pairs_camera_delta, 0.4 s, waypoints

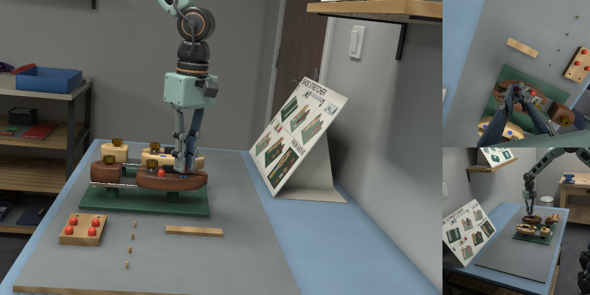R -76 29 1078, -10 96 25, -71 11 -70, 13. Base. Camera 1229, 10 -96 -25

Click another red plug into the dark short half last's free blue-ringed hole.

position x=-2 y=+8 z=+2 grip=-13 | base forward=+0 left=+0 turn_left=+0.0
